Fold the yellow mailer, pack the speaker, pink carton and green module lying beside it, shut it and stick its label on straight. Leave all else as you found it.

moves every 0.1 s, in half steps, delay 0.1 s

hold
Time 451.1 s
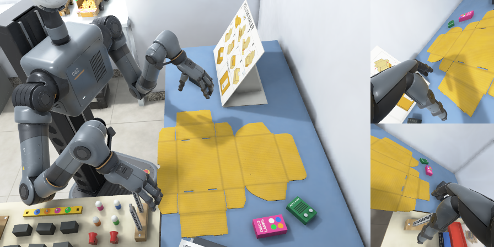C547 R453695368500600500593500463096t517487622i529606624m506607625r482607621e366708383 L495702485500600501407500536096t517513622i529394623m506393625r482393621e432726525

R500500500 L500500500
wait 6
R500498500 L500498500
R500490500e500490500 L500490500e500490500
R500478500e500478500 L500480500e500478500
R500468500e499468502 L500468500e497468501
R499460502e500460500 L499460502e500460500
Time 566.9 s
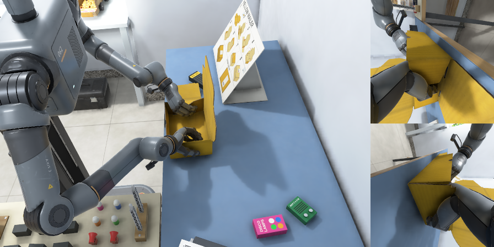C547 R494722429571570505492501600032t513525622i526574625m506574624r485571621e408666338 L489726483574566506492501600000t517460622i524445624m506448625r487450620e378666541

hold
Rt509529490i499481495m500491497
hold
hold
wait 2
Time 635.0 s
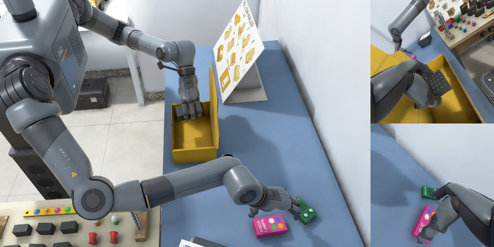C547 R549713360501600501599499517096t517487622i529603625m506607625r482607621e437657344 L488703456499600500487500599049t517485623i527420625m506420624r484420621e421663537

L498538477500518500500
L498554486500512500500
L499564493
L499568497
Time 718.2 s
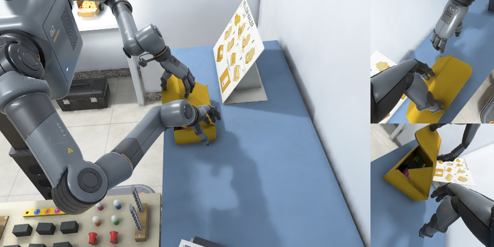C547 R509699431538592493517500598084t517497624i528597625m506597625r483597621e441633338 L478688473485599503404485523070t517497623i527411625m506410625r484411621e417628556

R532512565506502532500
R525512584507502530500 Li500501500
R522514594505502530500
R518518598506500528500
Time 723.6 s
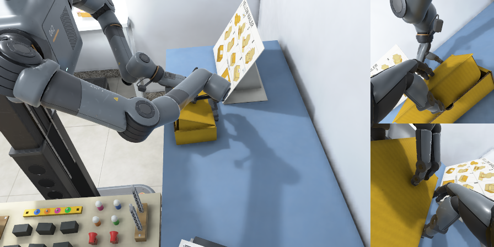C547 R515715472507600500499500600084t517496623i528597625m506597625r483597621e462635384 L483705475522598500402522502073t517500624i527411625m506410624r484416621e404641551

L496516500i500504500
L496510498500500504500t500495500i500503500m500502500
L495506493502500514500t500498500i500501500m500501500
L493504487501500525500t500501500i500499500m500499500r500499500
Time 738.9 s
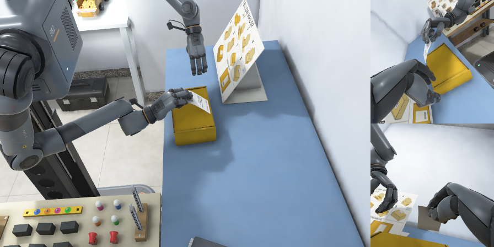C547 R488691465576537554550414488000t516542622i524554624m506558624r486543557e378665387 L496693512500600500479500598034t517478623i526428624m506428624r485428621e430589559

R487536509501498503500
R483534498499498506500
R481534497498500508500
R481534497498500513500
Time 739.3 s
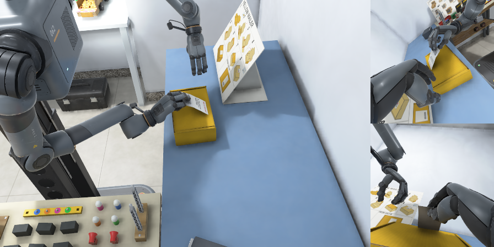C547 R485698467575537555550414489000t516542622i524554624m506558624r486543557e379666387 L496693512500600500479500598034t517478623i526428624m506428624r485428621e430589559

R483530498498500513500
R489518499500500509500
Rt502505499m500498500
hold
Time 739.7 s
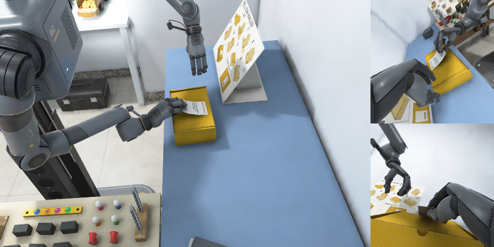C547 R481705467572543554557418489000t516542622i524554624m506558624r486543557e377665388 L496693512500600500479500598034t517478623i526428624m506428624r485428621e430589559

hold
R502500496498502499500 L500504460500504500500
R502500492 L502510420500506500500e539502477
R501500489500502500500 L504512403500506500500
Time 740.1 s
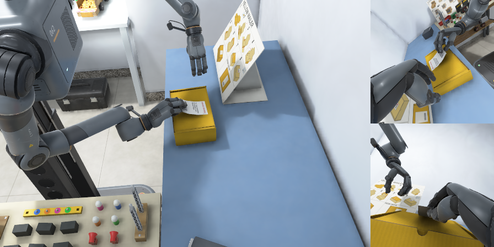C547 R481705467573543554557418490000t517542623i524554624m506558624r486543557e376665388 L496694506500600500481500598034t517478623i526428624m506428624r485428621e434590557

R501500489502504501500 L506510404500504500500
L501510404500504500500
L500512411500506500500e551502456
L501516418500506500500
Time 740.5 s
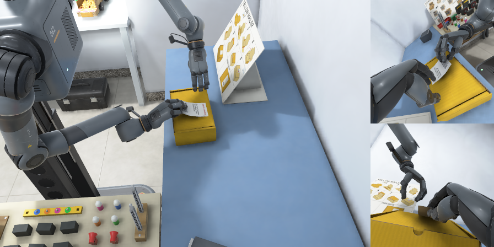C547 R482705465573543552557419488000t517542623i524554624m506558624r486543557e375665388 L498697485500600500485500599034t517478623i526428624m506428624r485428621e445591549

L503522428
L503532445501502498500
L501538462
L498536481498502499500
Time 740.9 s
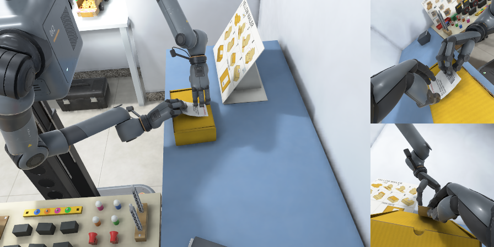C547 R482705465573543552557419488000t517542623i524554624m506558624r486543557e376664388 L498703471500600501487499599034t517478623i526428624m506428624r485428621e453595540

L500530496
L499522502
L499516502
Rt502508497i499493497 L498520504e503508495
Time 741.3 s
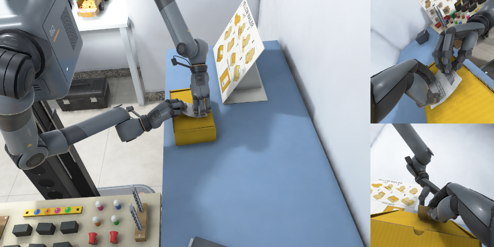C547 R481705465573543552557419488000t517541623i524554624m506557624r486543557e376664388 L499708469500600499488501599033t517478623i526429624m506428624r485428621e453600540

Rt502509497m500497498 L496524503i500498501
Rt502510496i499492497 L496524504
Li500496501
Lt499499500i500496502
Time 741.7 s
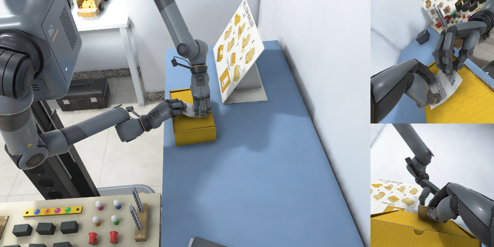C547 R481705465573543552557418488000t517541623i524553624m506556623r486543557e376664388 L499708469501600499488501599034t518479623i526431624m506428624r485428621e454600539

Lt499497500i500498501
R500498500499500502500 Lt500493499i500501500m500502499
R503494499499500511500 Lt500488498i500503500m500503499
R504490500497500519500t502508497i500495498m500498499 Lt500489498
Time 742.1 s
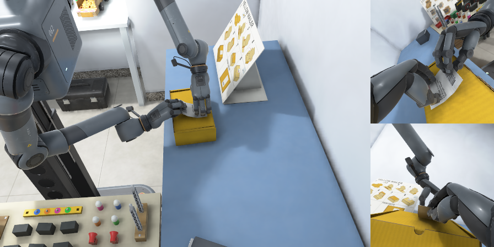C547 R481705465573544552557419488000t516541623i524553624m506556623r486543557e376664388 L499708469500600499487501599033t518479623i526431624m506428624r485428621e454600539

R503492499497500514500t501503499i500498499m500499499
R501496498499500506500t500499500i500501500m500501500 Lt500498500i500500501
Rt500499500i500502500m500502500 Lt499502501i500498501m500499501
R498498499t500499500i500502500m500503500 Lt499504501
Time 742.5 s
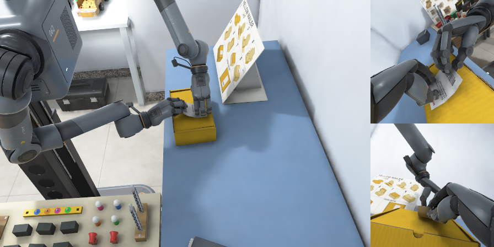C547 R482704465568551552565424489000t516539623i524554624m506556623r486543557e370662392 L499708469501600498487502599022t518470622i525433623m506431623r485428621e454600539

Rt500499499i500503500m500503500 Lt499505501i500497501
Rt501494499i501507500m500506500r500499502 Lt499506501m500498500
Rt501489499i501511500m500510501r500499505
Rt502488500i501509501m500507502r500499505 Lt499507502m500498501
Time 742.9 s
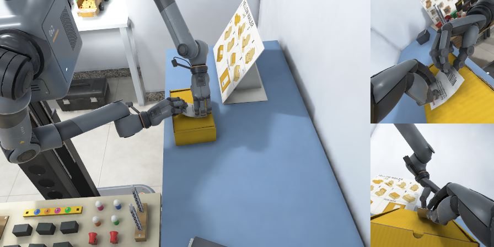C547 R481704465569551552565424489011t515533623i525559624m506562623r487542558e370662392 L499708468501600499487501599022t518470622i525433623m506430624r485428621e454600539

Rt502491500m500503501r500499505 L494522508i500496501
Rt503495500i500502501r500499505
R499500502i500501500r500499504
Rt503499500 L494522508
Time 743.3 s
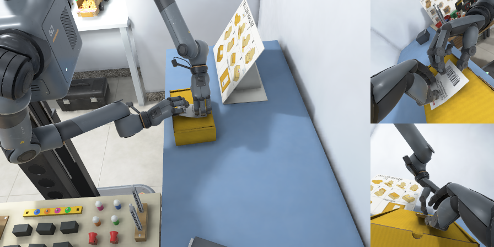C547 R482704465569551552564424489028t515523623i525567625m506567624r487541565e370662392 L499708469501600499488501599023t518470622i525433623m506430624r485428621e454600539

Rt503500500
Rt503501500r500500501
Rt503502500 Lt499507502
R491500500t503502500
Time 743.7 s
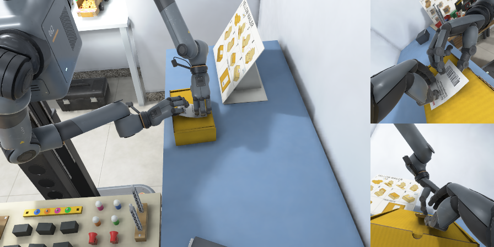C547 R482704465569551552564424489028t517523623i525567625m506567624r487541566e370662392 L499708469501600499488501599023t517470622i525433623m506430624r485428621e454600539

R482500500t503503500
R473500500 Lt499507501
R466496496t502502500
R462490486
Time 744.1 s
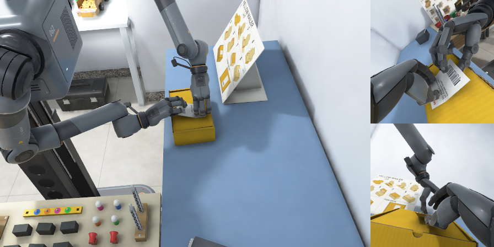C547 R479704465569551551564424489025t517526623i525567625m506567624r487541567e368662391 L499708469500600500488500599025t519471623i526430624m506430624r485428621e454599539

R461486476
R473484460t499500500
R484480447t498496500i500504500m500504500
R496476433t498491500i501509500m500509500
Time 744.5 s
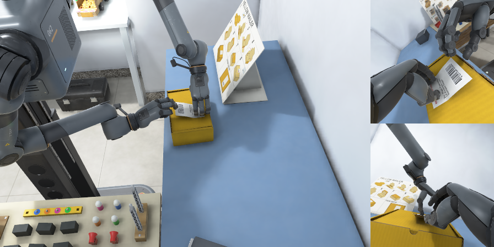C547 R470700457568551552565424490024t518527623i525567625m506567624r487541567e359657383 L498708469501600499488501599026t520472622i526430624m506430624r485428621e454600539

R504476421t499488500i501512500m500512500
R508474417
R510476422
R510486454
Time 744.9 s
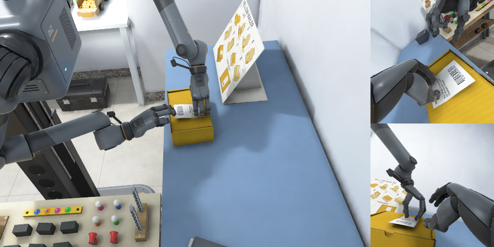C547 R470694442568551552565424490046t517516623i526578625m506578624r487541567e355654375 L498708469501600500488501599026t520472622i526430624m506430623r485428621e454600539

Rt500499500
R505502503
hold
hold
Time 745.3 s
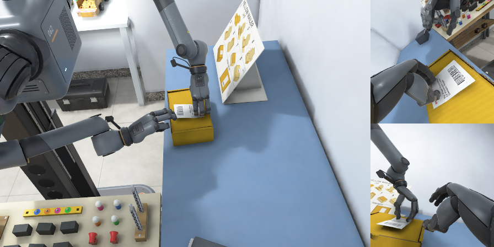C547 R471692436569551552564424489049t517514623i527580625m506580624r487541567e354652371 L498708469501600499488501599026t520472622i526430624m506430623r485428621e454599539

hold
R506504501
R508504502
hold
hold
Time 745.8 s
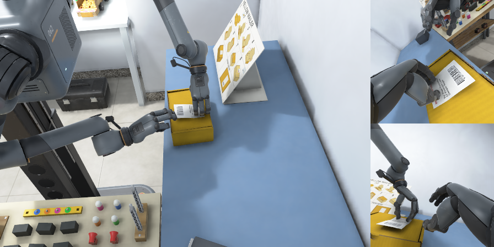C547 R471692436569551552564424489050t517514623i527580625m506580624r487541567e354652371 L498708469501600500488501599026t520472622i526430624m506430623r485428621e454599539

L500500509
L494482508
R504502502 L458480499e499454506
L425488494500498500500t500502500i500499500m500499500
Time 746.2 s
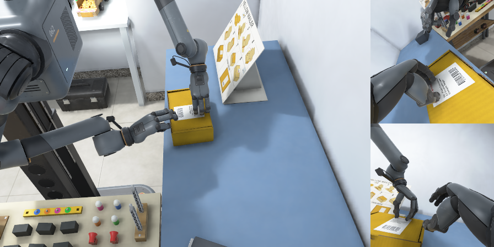C547 R472693436568551552565424489050t517514623i527580625m506580624r487541567e354653371 L498707470500600500488500599031t517476623i526429624m506429625r485428621e453598540

L442502495
L477516497
L498528499
L504530502
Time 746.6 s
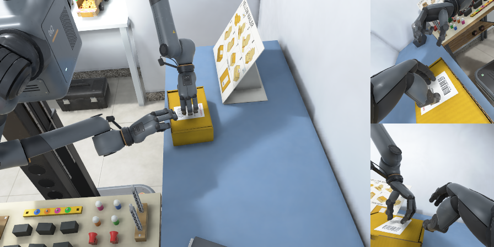C547 R471693436569551552564424489050t517514623i527580625m506580624r487541567e354653371 L487708468500600500487500599034t517478623i526428624m506428625r485428621e455591538

L501520503
L498516504
L499498502t498499501
L495480502
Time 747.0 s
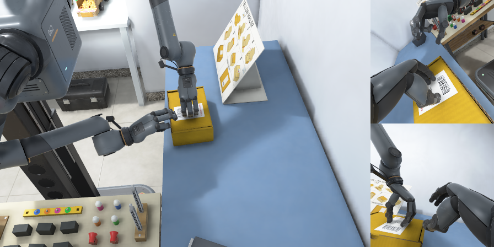C547 R471693436569551552564424489050t517514623i527580625m506580624r487541567e354653371 L487708468501600500487500599034t518479623i526428624m506428624r485428621e455591538

L466478496
L436488495
R496498498 L453504496t501500500
L487516500
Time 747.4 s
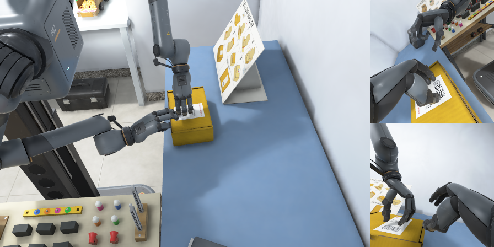C547 R472693437569551552565424490050t517514623i527580625m506580624r487541567e354653371 L479705467500600499487501599034t516478624i526428624m506428625r485428621e460579528

L499524502
L503516504
hold
hold
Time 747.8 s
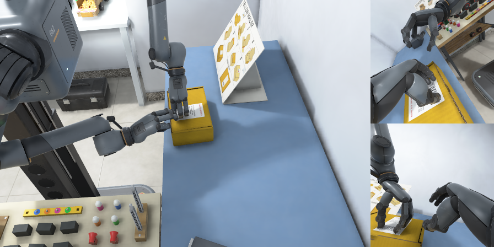C547 R472693437568551552565424490050t517514623i527580625m506580624r487541567e354653371 L478709467500600499487501599033t518477624i526428624m506428624r485428621e461581527

Lt499502499
hold
Lt499501500
L501500503
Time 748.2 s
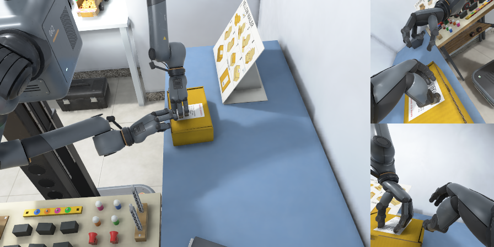C547 R472693436569551552565424489050t517514623i527580625m506580624r487541567e354653371 L478709467500600500487500599034t517479623i526428624m506428624r485428621e461581527

hold
hold
hold
Lt500499500
hold
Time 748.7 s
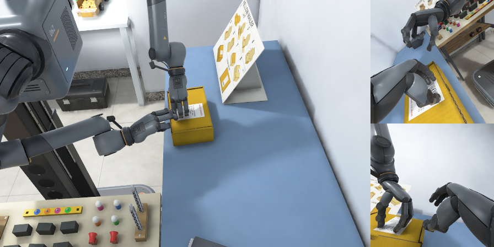C547 R472693436569551552565424489050t517514623i527580625m506580624r487541567e354653371 L478709467500600500487500599035t517479624i526428624m506428624r485428621e461581527

R497498501 L498498499
R494498499 L498496499
L498508499502500501500
L498520499
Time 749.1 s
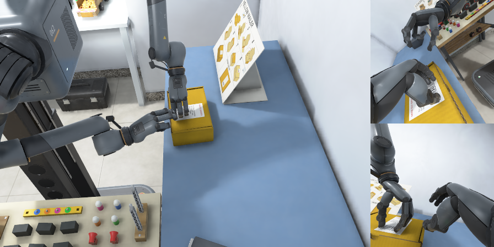C547 R471693436568551552565424490050t517514623i527580625m506580624r487541567e353652371 L478709467500600500487500599034t517479624i526428624m506428624r485428621e461581526

L497520501
hold
hold
L497486514t500502500i500496500m500494501r500496500
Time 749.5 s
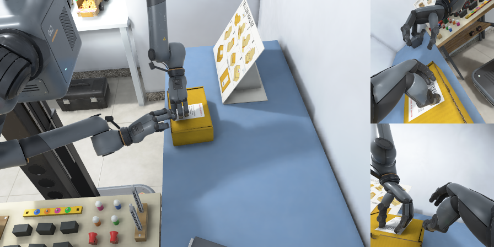C547 R470692436569551552564424489050t517514623i527580625m506580624r487541567e354652371 L478709467501600501487499599035t517480623i526428624m506429624r485428621e462580524

L495454527499498502500t500509500i501489500m500487501r499491500
L497442541498494499500t500513500i501487500m500486500r499488500
L491450558498494499500t500510500m500492500
L487462574497494501500i500496500e392530634
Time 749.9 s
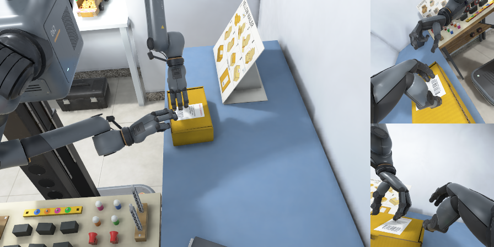C547 R471693436568551552565424489050t517514623i527580625m506580624r487541567e353652371 L477699476500600500484500599059t517490624i527416624m506415625r484416621e452575540

R499498502 L490474591499492502500e383536618
L490478596499490502500
L492480592500490500500
L491480589500492500500
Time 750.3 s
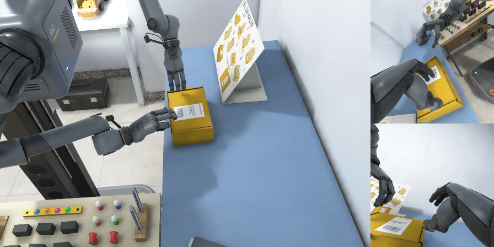C547 R471692437568551552565424490050t517514623i527580625m506580624r487541567e353652371 L475694494500600500478500598061t516492624i527415624m506415625r484415621e432580557

L491480589500492500500
L492480592500490500500
L493482590499490502500
L495488554
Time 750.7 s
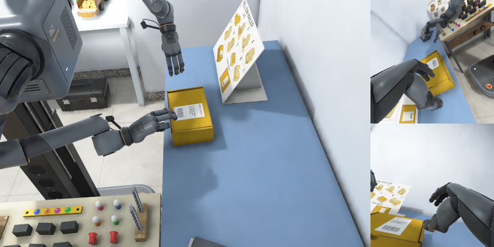C547 R471692436569551552565424489050t517514623i527580625m506580624r487541567e353652371 L472689517500600500470501596061t516492624i527415624m506415625r484415621e411578565

hold
L503500499502500501500
hold
hold
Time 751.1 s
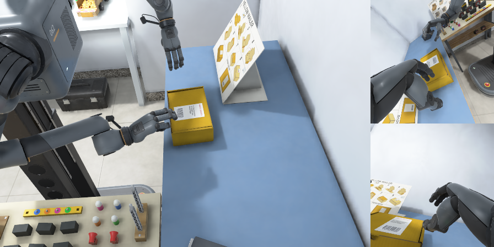C547 R471692436568551552565424489050t517514623i527580625m506580624r487541567e353652371 L472688519500600500470500595061t516492624i527415624m506415625r484415621e409578565

hold
hold
hold
L498500499
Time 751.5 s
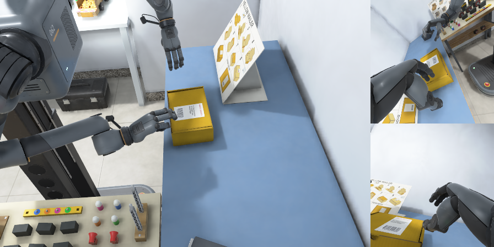C547 R471692436569551552565424490050t517514623i527580625m506580624r487541567e353652371 L472688519500600500470500595061t516492624i527415624m506415625r484415621e409578565

hold
hold
hold
hold
hold
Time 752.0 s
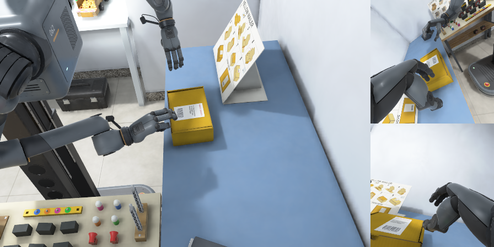C547 R471692436569551552565424489050t517514623i527580625m506580624r487541567e353652371 L471688519500600500470500595061t516492624i527415624m506415625r484415621e409578565

hold
hold
hold
hold
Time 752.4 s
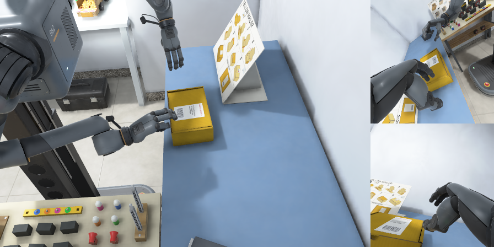C547 R471692436569551552565424489050t517514623i527580625m506580624r487541567e353652371 L471688519500600500470500595061t516492624i527415624m506415625r484415621e409578565

hold
hold
hold
hold
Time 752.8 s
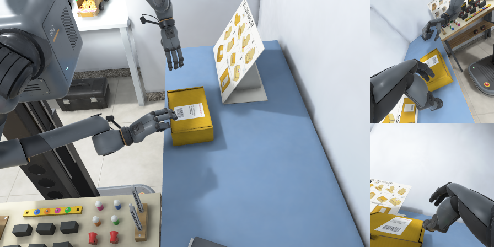C547 R471692436569551552565424489050t517514623i527580625m506580624r487541567e353652371 L471688519500600500470500595061t516492624i527415624m506415625r484415621e409578565

done
